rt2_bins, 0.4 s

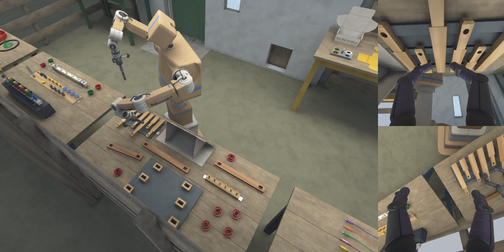R 360 -195 1191, 0 0 -100, 0 100 0, 126, tips 0 -74 146, 0 74 147. L 358 92 935, -42 -27 -87, 55 -84 0, 37, tips 0 27 146, 0 -26 147. Base. Camera 353 1227 2200, -20 -58 -79, -93 38 -4

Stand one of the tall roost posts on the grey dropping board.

0 128 128 128 128 128 128 0 128 128 128 128 128 128 127 129 115 128 128 128 179 128 128 128 128 128 128 128 128 128
